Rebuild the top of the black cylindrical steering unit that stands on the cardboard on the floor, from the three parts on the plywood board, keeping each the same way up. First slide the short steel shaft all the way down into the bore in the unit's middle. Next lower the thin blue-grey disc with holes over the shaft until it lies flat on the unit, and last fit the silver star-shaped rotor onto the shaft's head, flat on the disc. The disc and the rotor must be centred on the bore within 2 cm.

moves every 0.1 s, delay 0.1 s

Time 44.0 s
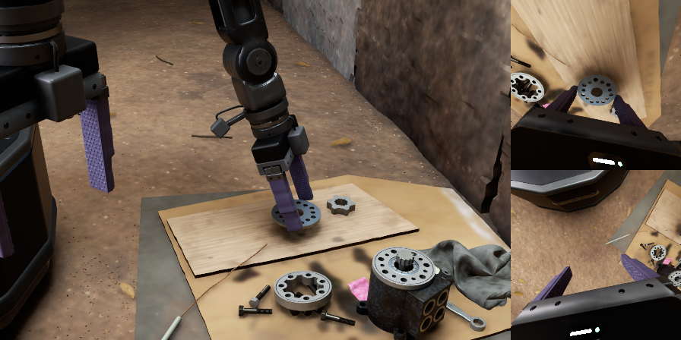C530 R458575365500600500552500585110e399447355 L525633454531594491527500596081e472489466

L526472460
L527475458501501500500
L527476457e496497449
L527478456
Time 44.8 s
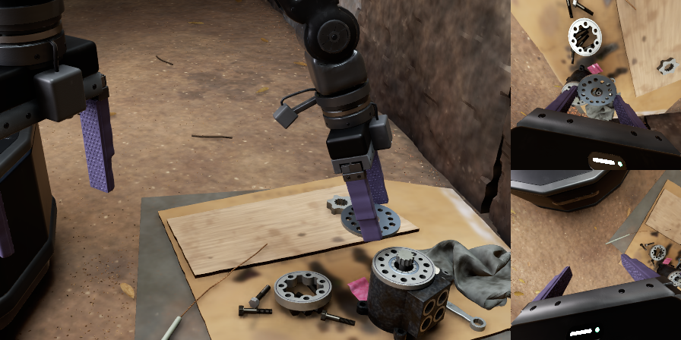C530 R458575365500600500552500585110e399447355 L547615420531595491527500596081e469489432

L517506473
L509509486
L503506496
L501502500
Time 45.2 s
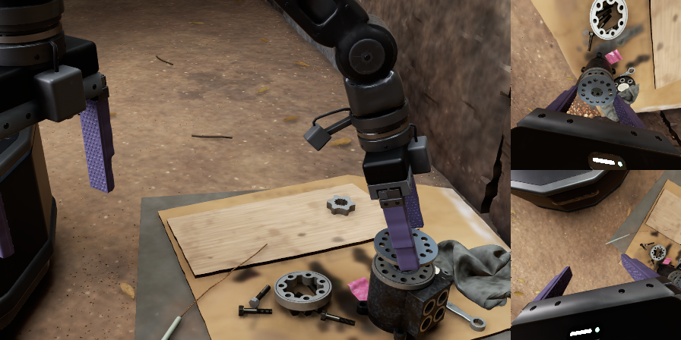C530 R458575365500600500552500585110e399447355 L555617407531595491528499596081e467502426

L500500500
hold
hold
hold
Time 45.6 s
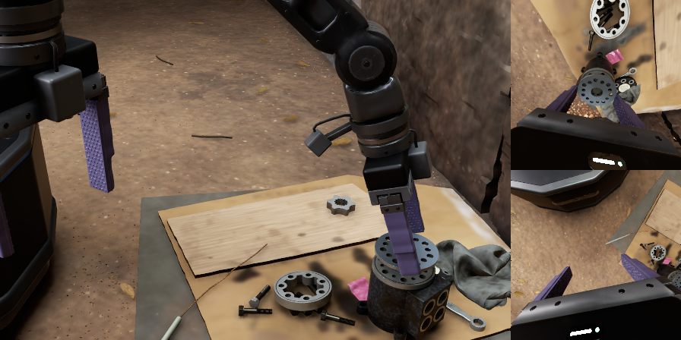C530 R458575365500600500552500585110e399447355 L555618407531595491528500596081e467502426

L500500500
L500503500
L500506500
L500507500
L500507501
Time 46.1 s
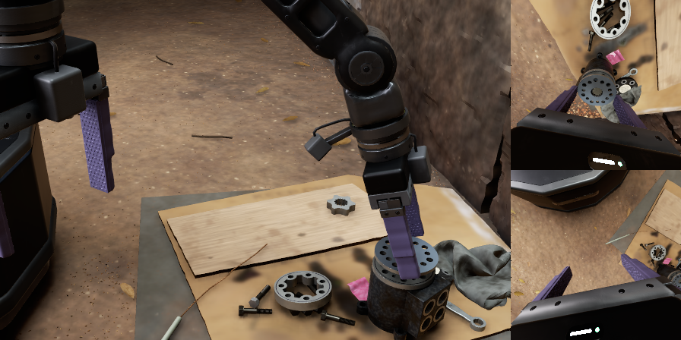C530 R458575365500600500552500585110e399447355 L555619407531595491528500596081e467505426

L499507501
L500504500
hold
L499499500
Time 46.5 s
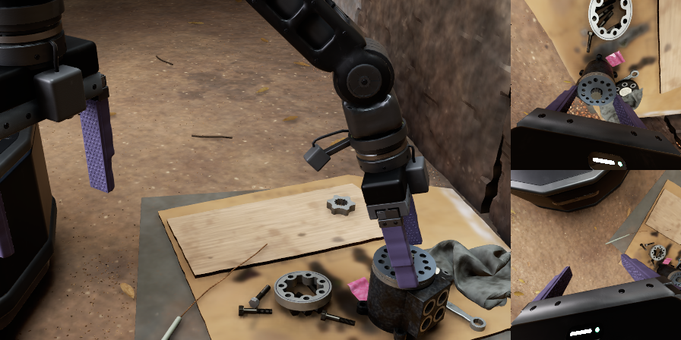C530 R458575365500600500552500585110e399447355 L555623407531595491528500596081e467508427

hold
L499500500500500500514
hold
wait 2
L500499500
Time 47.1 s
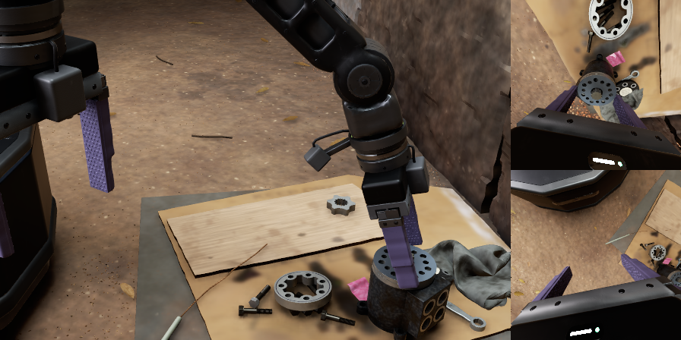C530 R458575365500600500552500585110e399447355 L555623407531595491528500596085e467508427

hold
L500497500
L499489502
L499479505500500500497
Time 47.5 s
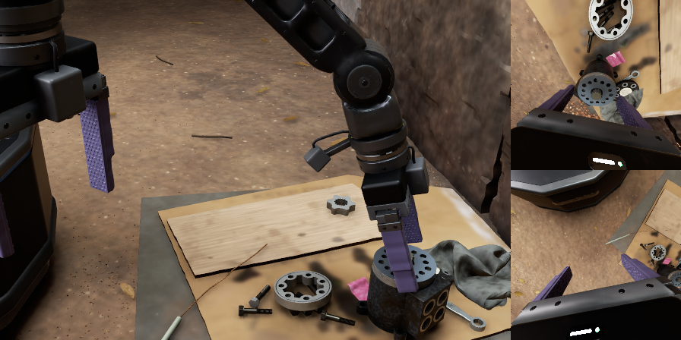C530 R458575365500600500552500585110e399447355 L555622407531595491528500596095e467506427

L496474518
L492477533500499500500
L490489542500498501500
L489503548500498502492
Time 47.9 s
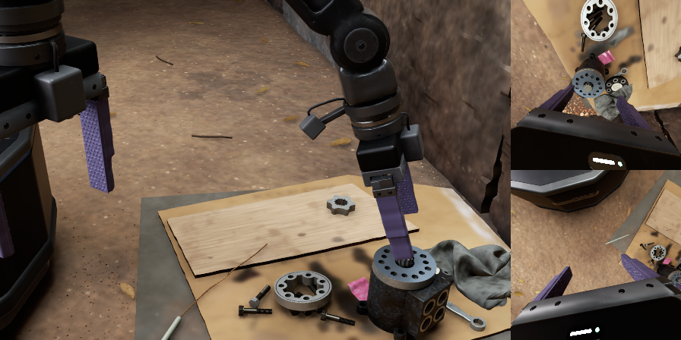C530 R458575365500600500552500585110e399447355 L554614415532594491528500596093e469494430

L489513549500498501500
L489517548501498501497
L489519547501498501500
L490520546500498501497
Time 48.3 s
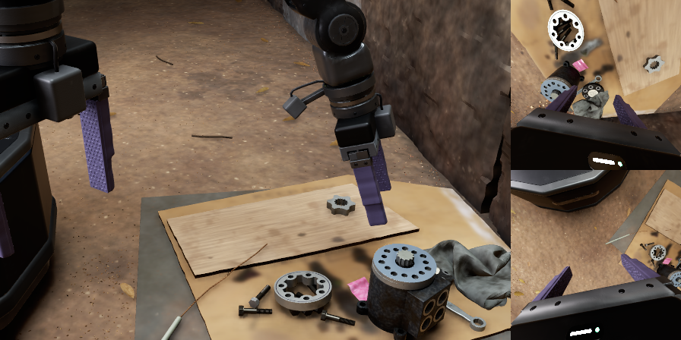C530 R458575365500600500552500585110e399447355 L549618436530595492525500597082e471490443

L490520546500498501500
L490520546500498500497
L490520545500498500500
L490519542500498501500
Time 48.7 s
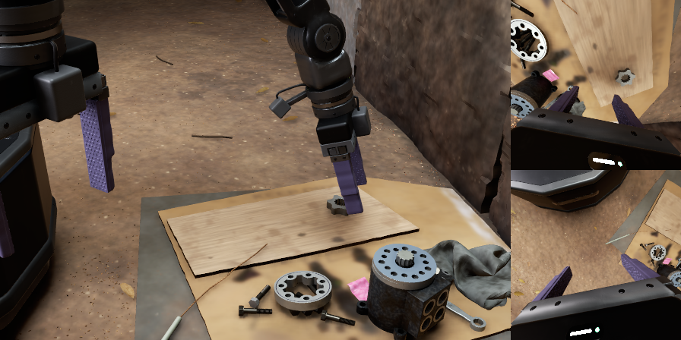C530 R458575365500600500552500585110e399447355 L544628456529595493522500598076e473495457

L492514532
L495510523500499500500
L497504512
L499500504
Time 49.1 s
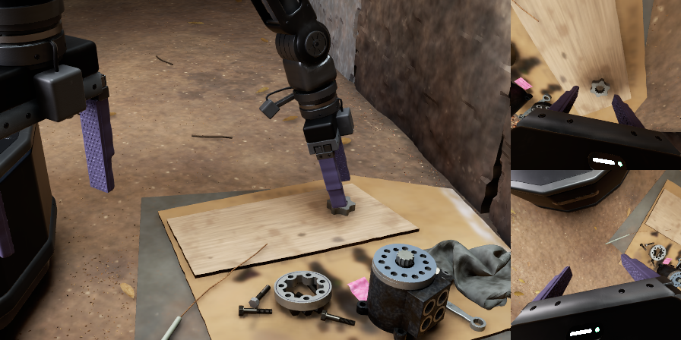C530 R458575365500600500552500585110e399447355 L541635471528596494520500598076e472501467

hold
L500499500
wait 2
L503504499501500500496
L505510499501500500486
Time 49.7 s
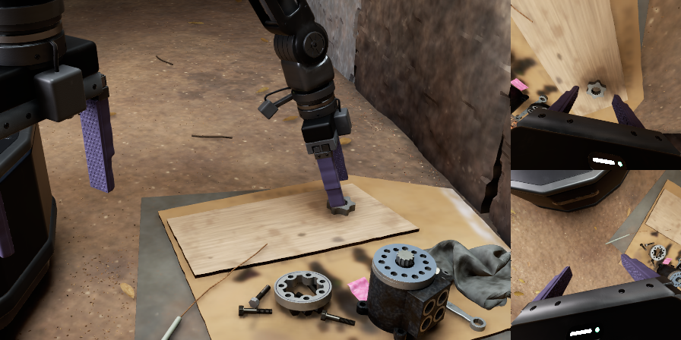C530 R458575365500600500552500585110e399447355 L541635472529596494520500598076e472502468

L503514499
L502514500500500500483
L501509500
L500504500
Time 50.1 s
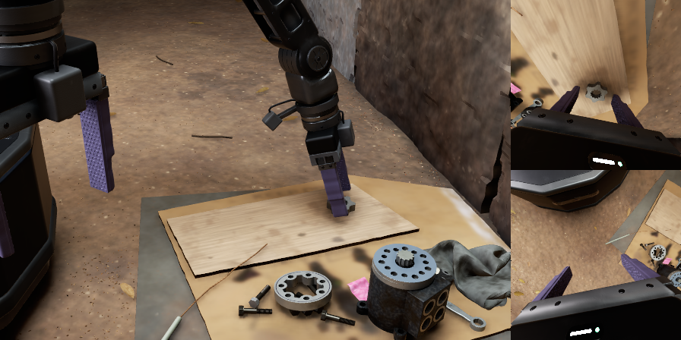C530 R458575365500600500552500585110e399447355 L542641472528596495520500598068e471510466

hold
hold
L500499500500500500476
hold
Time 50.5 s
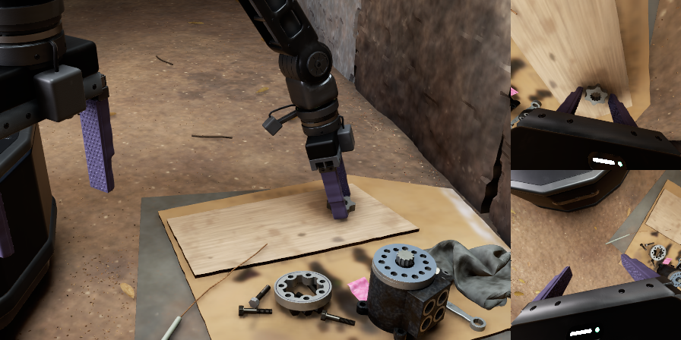C530 R458575365500600500552500585110e399447355 L542643472528596495520500598059e471511466

hold
hold
hold
hold
L501491495
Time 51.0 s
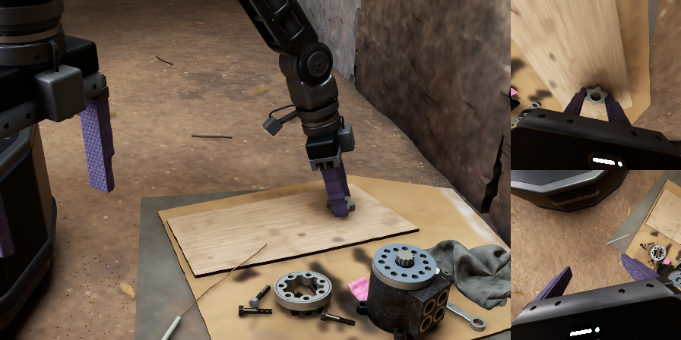C530 R458575365500600500552500585110e399447355 L542643472528596495520500598044e471511466

L502482488
L505475477500501499500e504476483
L506473467500503500500e503476476
L507473460500503500500e503479472
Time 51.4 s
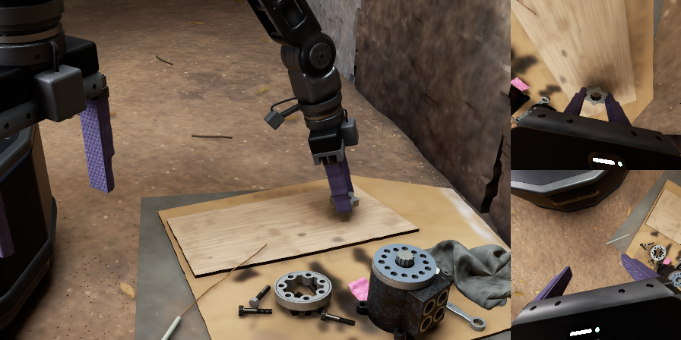C530 R458575365500600500552500585110e399447355 L544635464529596494521500598044e473502460

L507475457500503500500
L507477455500503500500
L508477455500504500500
L508479455500504500500
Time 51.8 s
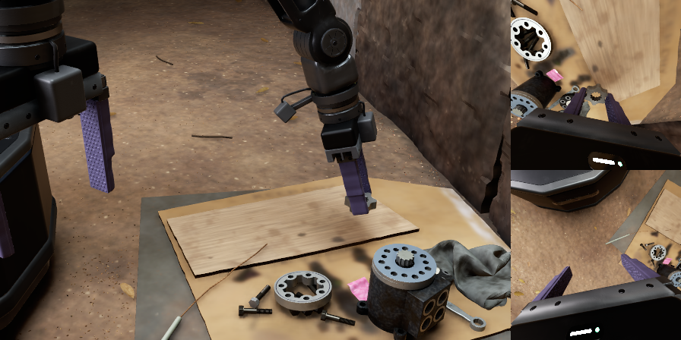C530 R458575365500600500552500585110e399447355 L547626448528596493525500597044e473496450

L508479454500503500500
L509480453500503500500
L508483453500504500500
L508487453500504500500
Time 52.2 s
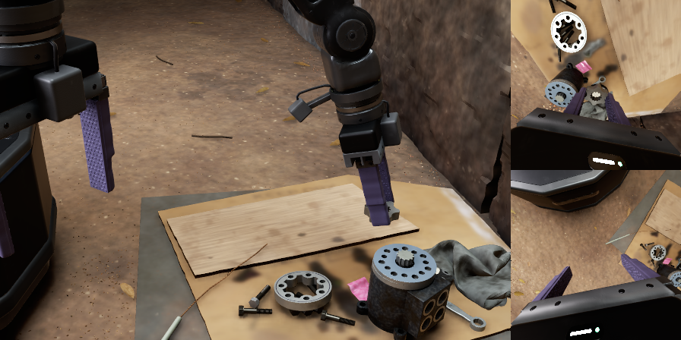C530 R458575365500600500552500585110e399447355 L550617428527596491530500595044e471493437

L508492456500503499500
L506501468500502499500
L503509482
L501509492
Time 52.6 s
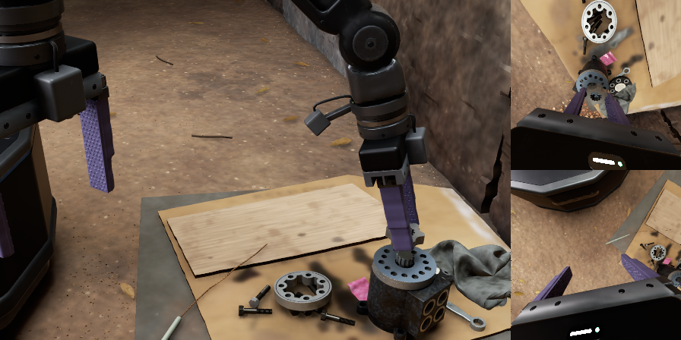C530 R458575365500600500552500585110e399447355 L554615409527596490535500594044e468499428

L500504498
hold
hold
hold
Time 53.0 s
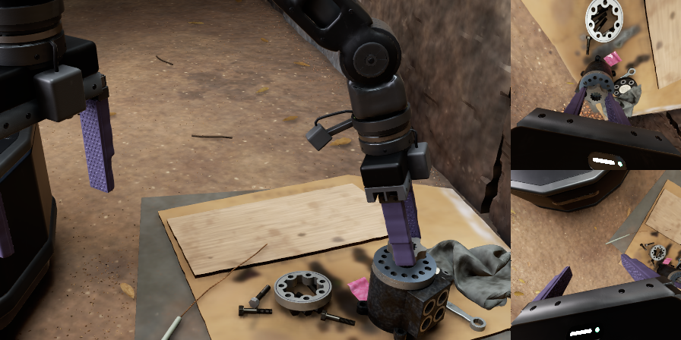C530 R458575365500600500552500585110e399447355 L554618408527596490535500594044e468503428

L500499500
L500499500501500501500
hold
hold
hold
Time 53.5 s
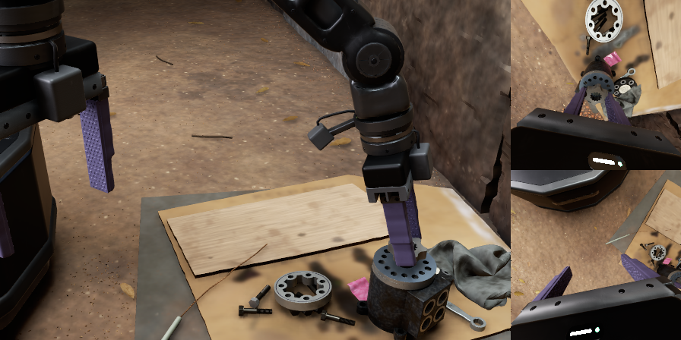C530 R458575365500600500552500585110e399447355 L554618408526596491535499594044e468504428

L499499500
hold
L500499500
hold
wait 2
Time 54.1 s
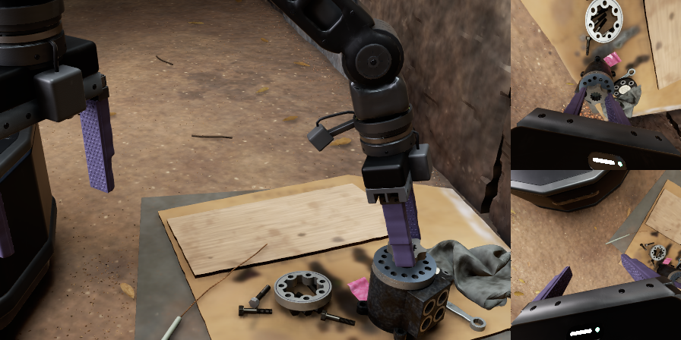C530 R458575365500600500552500585110e399447355 L554618408526596491535499594044e468504428

L499502500
L499506500
L500507500
L500505501
hold
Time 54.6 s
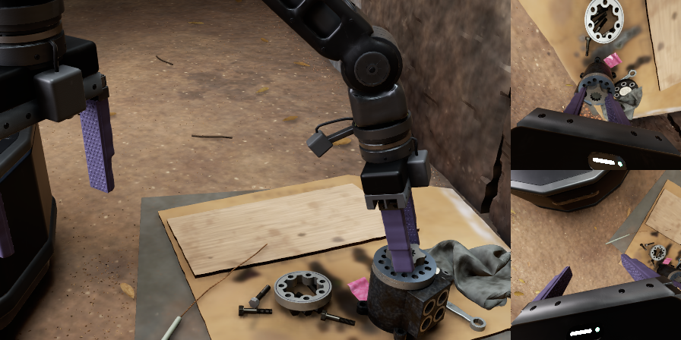C530 R458575365500600500552500585110e399447355 L554621407526596491535499594044e468507428

L500500500
hold
L499499500
hold
L499499500500500500514
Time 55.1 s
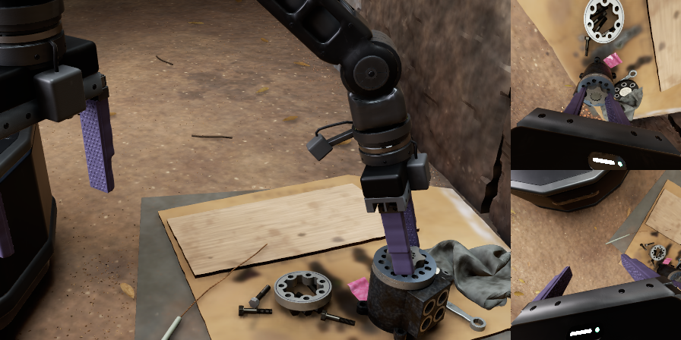C530 R458575365500600500552500585110e399447355 L554622408527596491535499594044e468508429

hold
hold
hold
L500499500
hold
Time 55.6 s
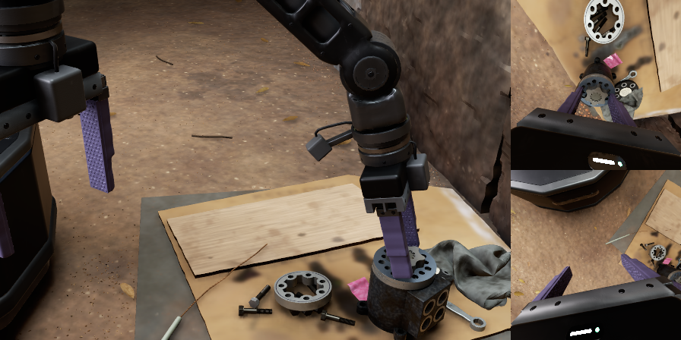C530 R458575365500600500552500585110e399447355 L554622408526596491535500594058e468508429

L500498500
L499491500
L498482501500501500503
L494472502
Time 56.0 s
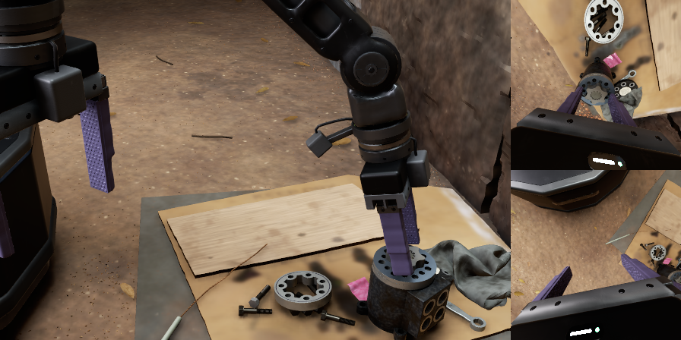C530 R458575365500600500552500585110e399447355 L554619408527596491535500594058e468506428

L488467505500500500509
L480466508
L472469510500500500509
L470475510
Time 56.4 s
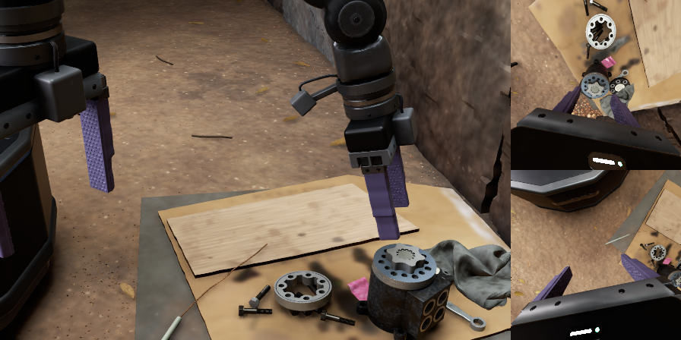C530 R458575365500600500552500585110e399447355 L547606410527596490535500594071e467487428

L473480510
L481486508
L488491504
hold
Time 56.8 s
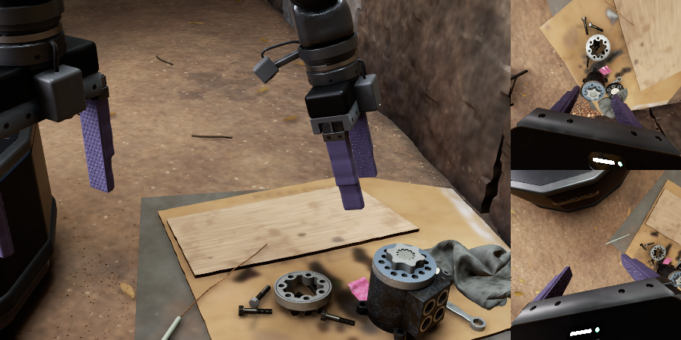C530 R458575365500600500552500585110e399447355 L537598414527596490535500593072e463470430

L499498501500500500503
hold
hold
hold
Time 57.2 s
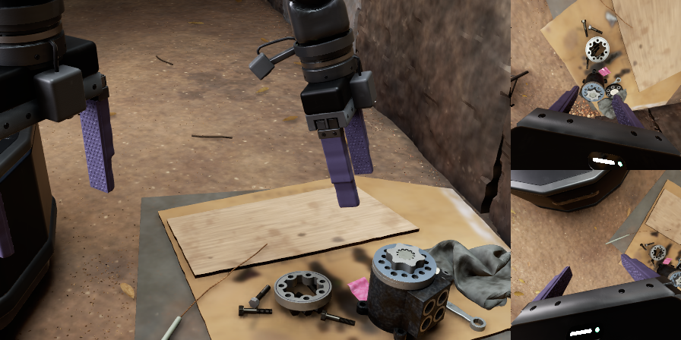C530 R458575365500600500552500585110e399447355 L536598414527596490535500594075e463469431

hold
hold
hold
hold
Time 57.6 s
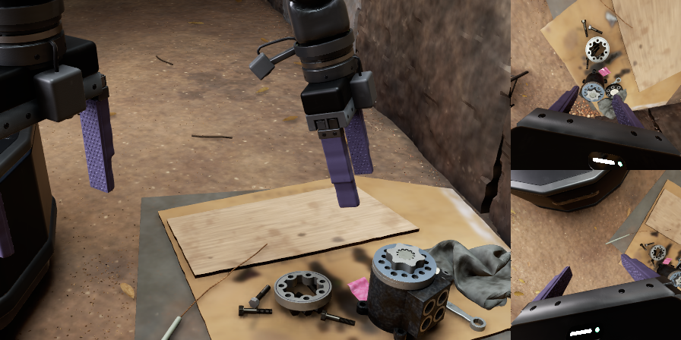C530 R458575365500600500552500585110e399447355 L536598414527596490535500594075e463469431

hold
hold
hold
hold
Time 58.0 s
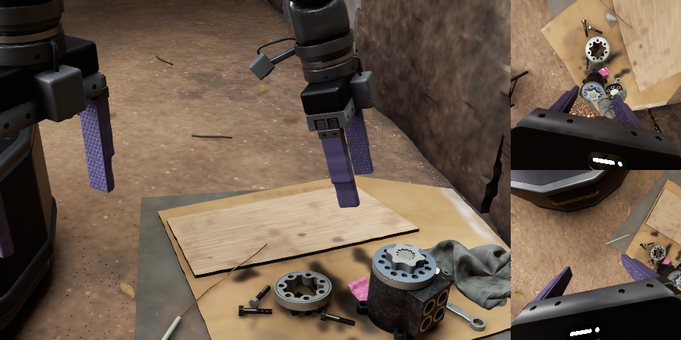C530 R458575365500600500552500585110e399447355 L536598414527596490535500594075e463469431

done
